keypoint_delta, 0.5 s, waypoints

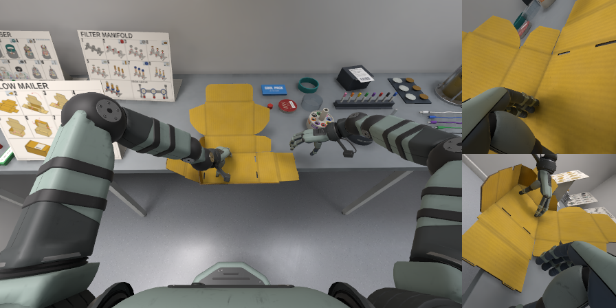R 274 605 444, -13 99 3, -96 -14 24, 65, tips 16 2 104, 18 79 106, 3 81 106, -11 81 102. L -29 655 409, 1 100 5, -46 5 -89, 81, tips 13 11 103, 18 -89 104, 3 -88 106, -11 -90 102. Base. Head 0 55. Camera 1468, 0 82 57, 100 0 0

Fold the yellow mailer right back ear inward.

R501501502503501499495500501t527530497i504531487m500535489r496533485 L500512502498497497495504488t502495502i500500500m500493499r501500500 B500500500 E500500
